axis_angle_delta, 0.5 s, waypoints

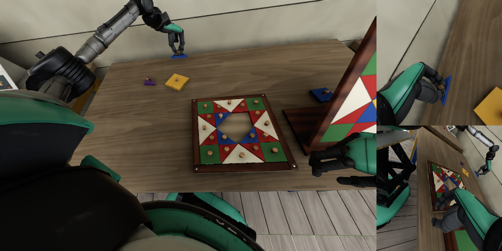R 336 -176 86, 0 0 -100, 4 100 0, 28, tips 15 25 124, 24 68 125, 6 68 125, -10 40 66, -21 39 60. L 664 414 77, 1 0 -100, -95 32 -1, 4, tips 15 -35 124, 24 -54 126, 6 -54 125, -10 -40 60, -21 -39 55. Base. Head 30 48. Camera 158 39 401, 41 33 -85, 48 -87 -11

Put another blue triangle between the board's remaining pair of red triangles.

right position: 0.0 0.0 0.0; thumb: 0.0 0.0 0.0; middle: 0.0 0.1 0.0; ring: 0.0 0.0 -0.1; little: -0.1 0.0 -0.1
left position: -7.6 -14.1 0.6; rotation: 0.00 0.03 -1.00 17.0; gripper: 0.0; thumb: 0.1 -0.8 -0.2; index: -0.1 0.5 -0.2; middle: 0.0 0.3 -0.1; ring: 0.0 -0.2 -0.2; little: 0.1 -0.2 -0.2
